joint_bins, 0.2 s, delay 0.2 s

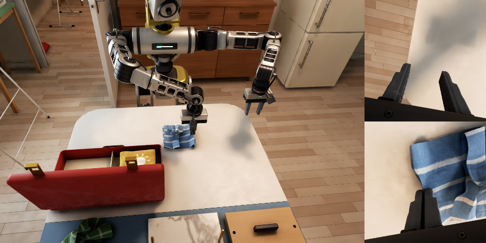R joints 95 -9 -112 77 101 -70 83, 393 108 35, 0 0 -100, 0 -100 0, 2. L joints 107 82 -108 113 92 -88 30, 367 386 116, 0 0 -100, 0 -100 0, 45. Torso joints 347. Base. Camera 1170 -54 841, -72 10 -68, 11 99 3

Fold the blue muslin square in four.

138 133 132 134 136 124 127 1 128 128 128 128 128 128 128 104 129 128 128 128
